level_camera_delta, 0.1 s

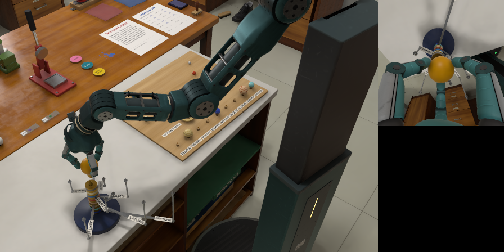R -276 937 819, 0 100 1, 100 0 0, 46, tips 0 -31 152, 27 16 152, -27 16 152. Base. Camera 1167, 1 69 73, 100 -2 0

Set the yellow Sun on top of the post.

R495499487500498500485t500512496i483492493m517493493 B500500500
